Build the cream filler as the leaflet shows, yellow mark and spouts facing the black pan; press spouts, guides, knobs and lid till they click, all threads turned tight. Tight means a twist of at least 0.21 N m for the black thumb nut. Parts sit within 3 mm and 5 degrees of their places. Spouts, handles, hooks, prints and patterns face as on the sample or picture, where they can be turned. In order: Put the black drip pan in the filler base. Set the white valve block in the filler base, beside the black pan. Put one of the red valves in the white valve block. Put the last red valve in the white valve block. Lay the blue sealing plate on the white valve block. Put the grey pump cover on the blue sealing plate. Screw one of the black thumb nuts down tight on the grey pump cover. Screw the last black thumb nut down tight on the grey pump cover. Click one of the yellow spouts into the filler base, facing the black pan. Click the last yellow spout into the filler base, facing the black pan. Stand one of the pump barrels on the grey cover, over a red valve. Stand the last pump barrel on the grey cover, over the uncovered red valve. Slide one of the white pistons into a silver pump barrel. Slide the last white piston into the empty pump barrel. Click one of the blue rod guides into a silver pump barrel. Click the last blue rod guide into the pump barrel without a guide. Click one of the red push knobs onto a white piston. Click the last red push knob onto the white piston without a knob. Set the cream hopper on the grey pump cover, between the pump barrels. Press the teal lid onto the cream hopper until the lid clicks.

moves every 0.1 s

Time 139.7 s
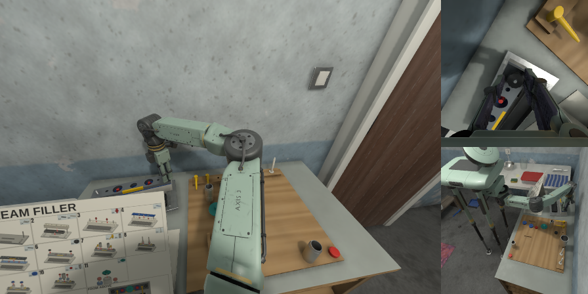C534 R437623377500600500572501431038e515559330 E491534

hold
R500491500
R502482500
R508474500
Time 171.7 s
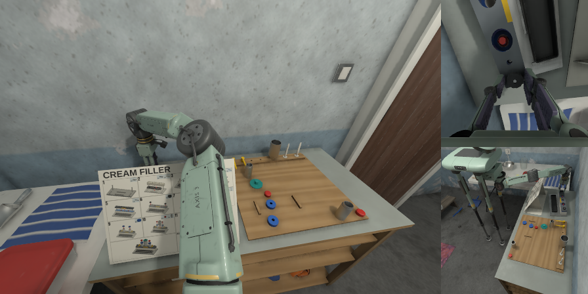C534 R421622389500600500502500400037e489553330 E491534

R500500500500444500500
R499500500500445500500
R499501500500444500500
R500500500500444500500
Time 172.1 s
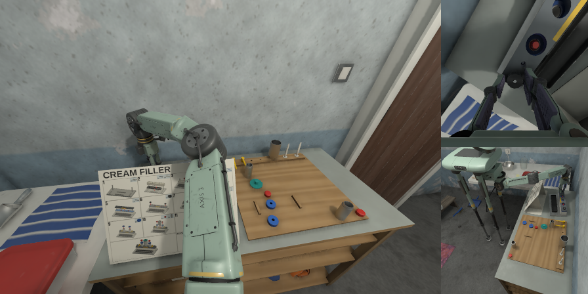C534 R421622389500600500582500443037e490556331 E491534

R500500499500445500500
R500500500500444500500
R500500500500444500500
R500500500500445500500
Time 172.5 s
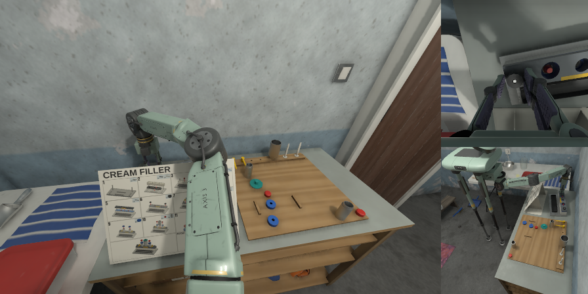C534 R421622389500600500599500513037e491559332 E491534

R501500500500444500500
R501500499500444500500
R500500499500445500500
R500501500500443500500
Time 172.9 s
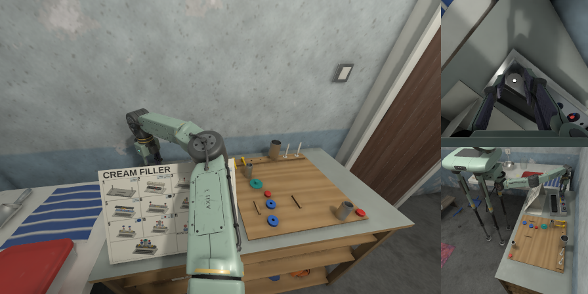C534 R421622389500600500547500588037e492562333 E491534

R500500500500445500500
R500500500500444500500
R500500500500443500500
R500500500500443500500
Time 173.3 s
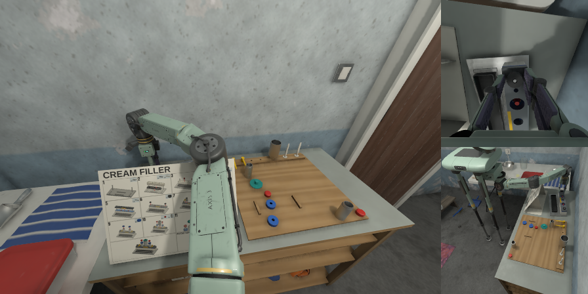C534 R421622389500600500465500594037e493564333 E491534

R500500500500445500500
R500500500500444500500
R501501500500444500500
R500500500500444500500
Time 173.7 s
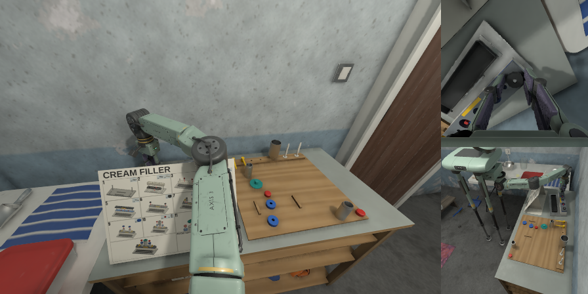C534 R421622389500600500412500547037e493566334 E491534

R500500501500444500500
R500500501500445500500
R500500500500456500500
R500500500500479500500
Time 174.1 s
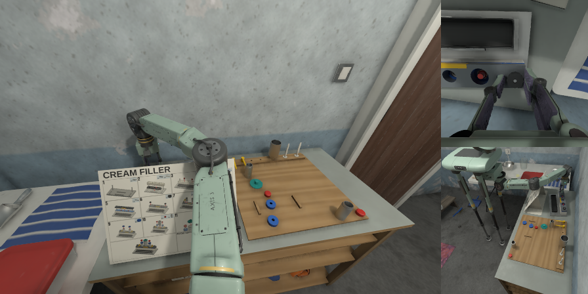C534 R422622389500600500406500467037e493568334 E491534

hold
hold
R500500500500500499483
hold
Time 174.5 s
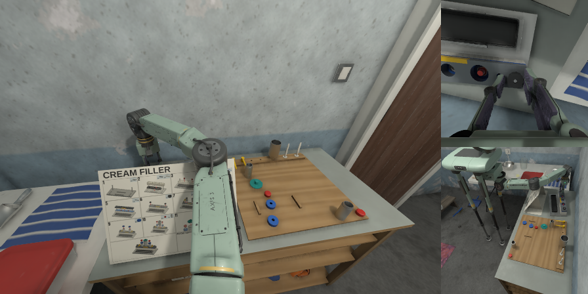C534 R422622389500600500409500458037e493568334 E491534

R500500500500500500500
hold
hold
hold
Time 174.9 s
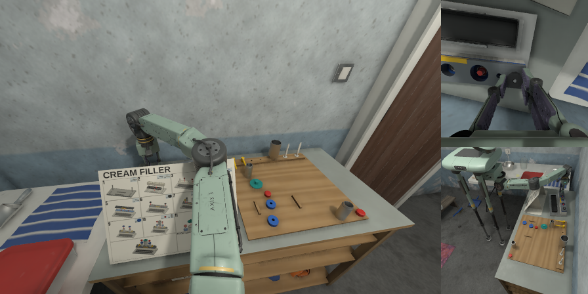C534 R421622389500600500409500458028e493568334 E491534

hold
hold
R500500500500504500500
R500500500500523500500
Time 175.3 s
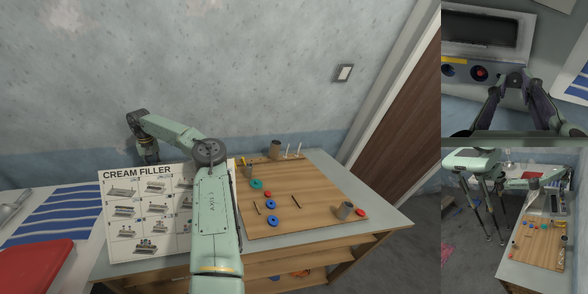C534 R421622389500600500408500460027e493568334 E491534

R500500500500544500500
R501500500500554500500e501494499
R501500500500556500500
R500500500500556500500
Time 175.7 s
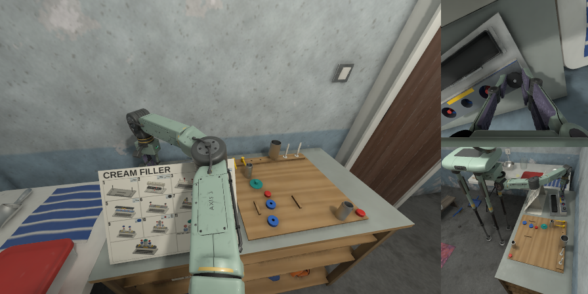C534 R422622389500600500405500532027e493566334 E491534

R500500500500556500500
R500500500500556500500
R500500500500556500500
R500500500500555500500
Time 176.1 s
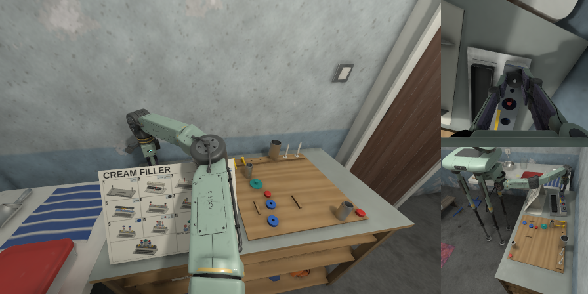C534 R421622389500600500460500592027e493564333 E491534

R500500500500556500500
R500500500500556500500
R500500500500556500500
R500500501500556500500e497492498
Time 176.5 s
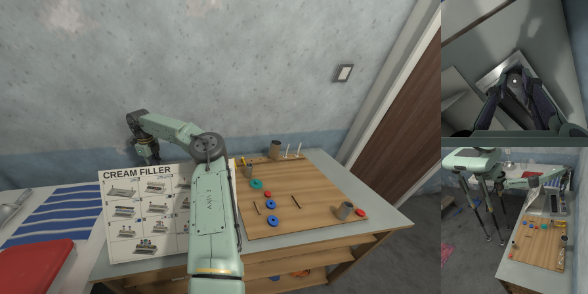C534 R421622389500600500541500591027e493562333 E491534

R500500501500557500500
R500500501500555500500
R500500501500555500500
R500500501500556500500
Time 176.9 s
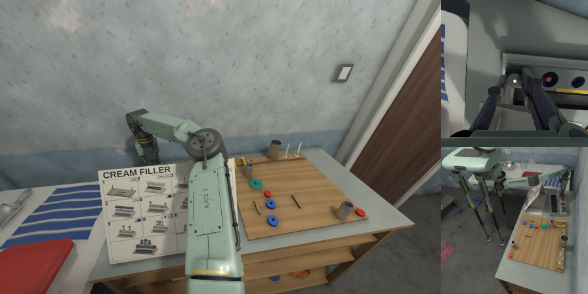C534 R421622389500600500592500540027e492559332 E491534

R500500501500557500500
R501500501500557500500
R501500501500556500500
R501500501500555500500
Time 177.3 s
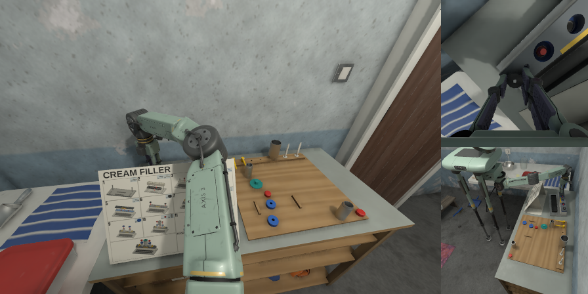C534 R421622389500600500586500449027e491557331 E491534

R501500501500556500500
R501500501500556500500
R501500500500556500500
R501500500500555500500
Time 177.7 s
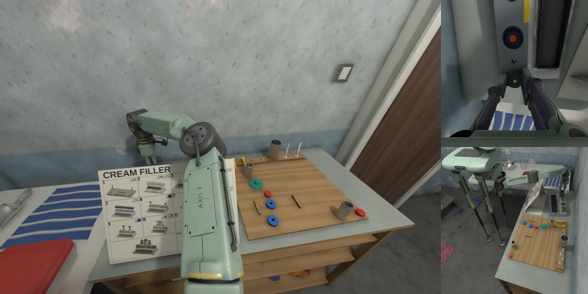C534 R421622389500600500518500402027e490554330 E491534

R501500500500551500500
R501500500500532500500
R501500500500512500500
hold
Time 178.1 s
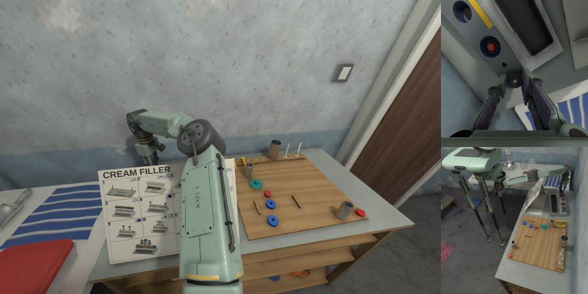C534 R421622389500600500469500405027e489552329 E491534

hold
R500500500500500500510
hold
hold
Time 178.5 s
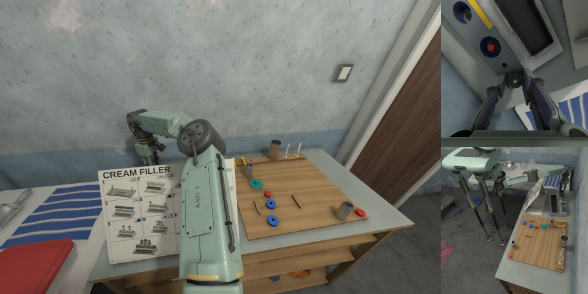C534 R421622389500600500469500405035e489552329 E491534

hold
R500500500500496500500e498498500
R500500500500477500500e499499500
R500500500500456500500
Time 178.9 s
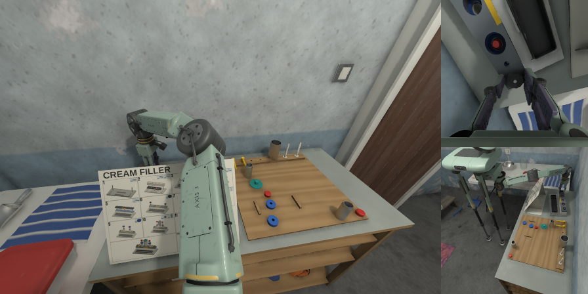C534 R421622389500600500492500400037e489552329 E491534

R500500500500447500500
R500500500500444500500
R499500500500445500500
R499500500500444500500
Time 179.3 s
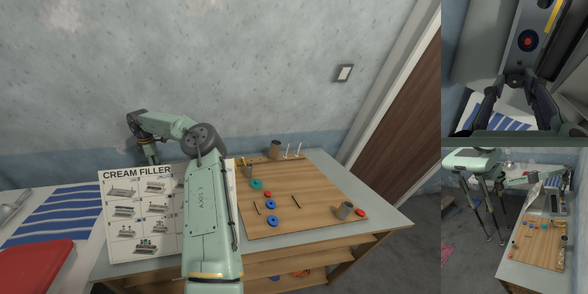C534 R421622389500600500561500421037e490555331 E491534

R499500500500444500500
R500500500500445500500
R500501499500445500500
R500500500500444500500
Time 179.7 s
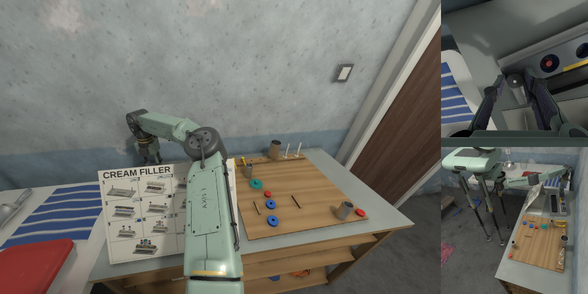C534 R421622389500600500600500492037e491558332 E491534

R500500500500444500500
R500500500500444500500
R500500499500444500500
R501500500500444500500
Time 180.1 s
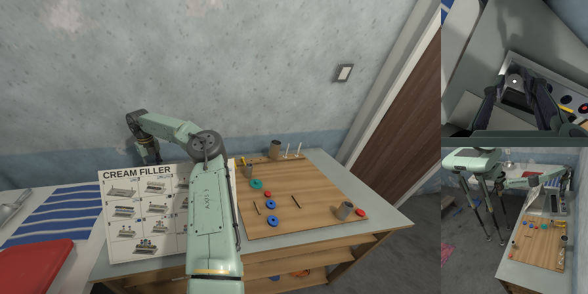C534 R421622389500600500564500576037e492561333 E491534

R501500500500445500500
R500500500500444500500
R499500499500444500500
R500501500500445500500
